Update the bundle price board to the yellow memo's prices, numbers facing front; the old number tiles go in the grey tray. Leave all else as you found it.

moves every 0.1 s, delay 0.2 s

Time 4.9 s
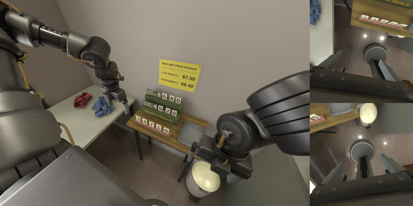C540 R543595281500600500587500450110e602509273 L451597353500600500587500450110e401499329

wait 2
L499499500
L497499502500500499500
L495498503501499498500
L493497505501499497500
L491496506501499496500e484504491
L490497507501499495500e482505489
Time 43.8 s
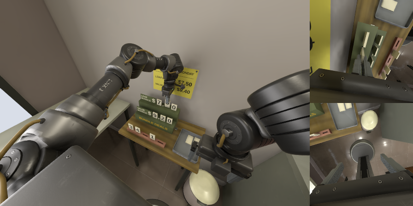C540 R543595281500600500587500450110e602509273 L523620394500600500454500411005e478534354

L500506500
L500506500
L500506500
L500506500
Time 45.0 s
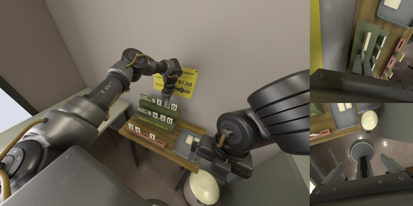C540 R543595281500600500587500450110e602509273 L523625394500600501454501411005e478538355

hold
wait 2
L500500500500500500517
hold
hold
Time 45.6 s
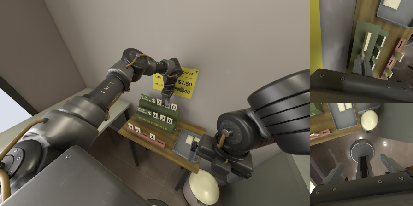C540 R543595281500600500587500450110e602509273 L523625394500600500454500411005e478538354

hold
hold
L500493500
L500484500
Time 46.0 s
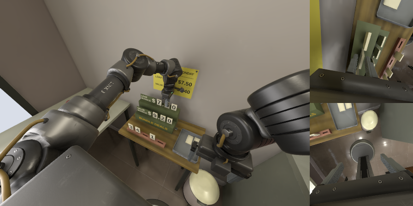C540 R543595281500600500587500450110e602509273 L523625394500600500454500411022e478538354

L500476499
L499475498
L497479495
L493487489
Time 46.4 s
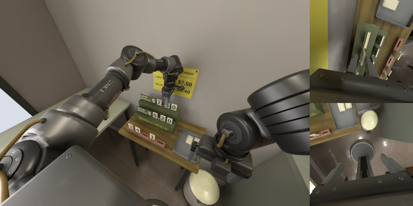C540 R543595281500600500587500450110e602509273 L523618394500600500454500411022e477533354

L489495484
L488501481499501500500
L488509478
L489518476
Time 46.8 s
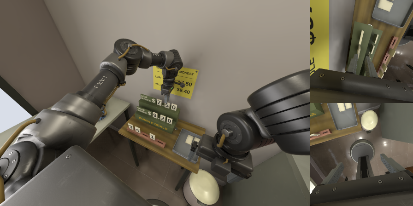C540 R543595281500600500587500450110e602509273 L519615389500600500454500411022e470529355

L491529478
L493536483
L495536489e496519505
L498529495
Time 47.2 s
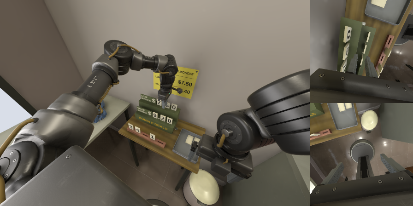C540 R543595281500600500587500450110e602509273 L516625380500600500453500412022e462535358

L499517498
hold
hold
hold
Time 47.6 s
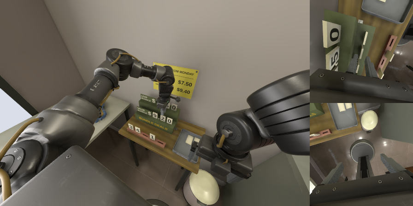C540 R543595281500600500587500450110e602509273 L515633379500600500453500412022e462539359

hold
L501507500
L501515500
L501521500
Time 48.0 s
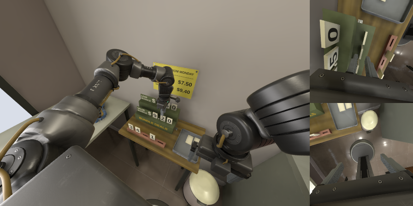C540 R543595281500600500587500450110e602509273 L515633379500600500453500412022e462540359

L501521500500499500492
L500520500
L499517500
L500510500
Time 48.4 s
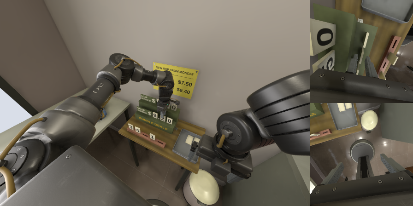C540 R543595281500600500587500450110e602509273 L515641379500600499454499411022e464546359

L500504500
hold
L500500500500500500492
hold
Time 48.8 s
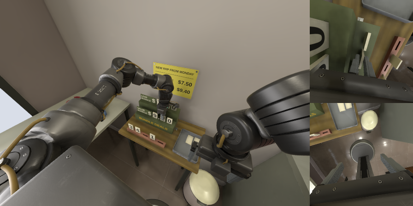C540 R543595281500600500587500450110e602509273 L515645379500600499454500411014e464547359

hold
hold
L500492499
L500483499
L499477500
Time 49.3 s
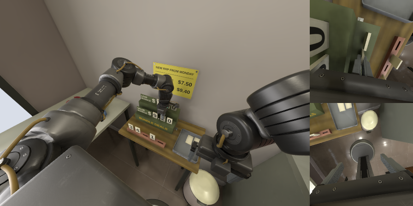C540 R543595281500600500587500450110e602509273 L515645379500600499454499411005e464547359

L498476498
L495477493e491482499
L493478488e489482499
L494482484e490485499
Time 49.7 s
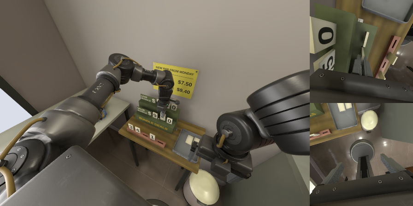C540 R543595281500600500587500450110e602509273 L515636378500600500454500411005e461541359

L500486480501500500500
L511492476503501499500
L521495475506501497500
L530501475510501495500
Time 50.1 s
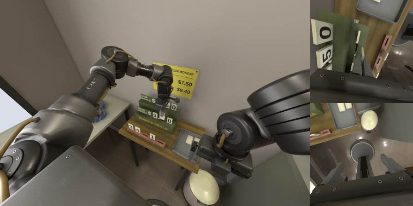C540 R543595281500600500587500450110e602509273 L515629370501600502454502411005e459536359

L534505477513501493500
L535509480514502492500
L535512484515502491500e528508495
L534516487515501491500e533511493
